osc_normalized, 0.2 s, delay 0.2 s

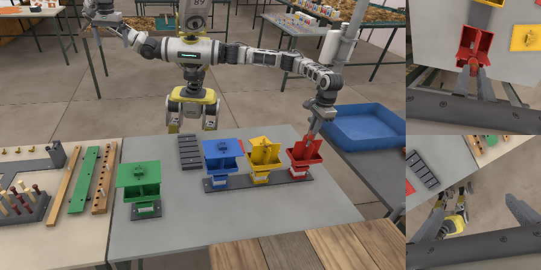R 301 -300 1317, 0 0 -100, 0 -100 0, 110. L 461 571 1077, 0 0 -100, -96 -29 0, 15. Base. Camera 1302 199 1651, -79 -8 -61, -12 99 3

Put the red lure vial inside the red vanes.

[0.000, 0.000, 0.000, 0.000, 0.000, 0.000, -1.00, 0.001, 0.001, -0.091, 0.000, 0.000, 0.000, 0.82, 0.000, 0.000, 0.000]
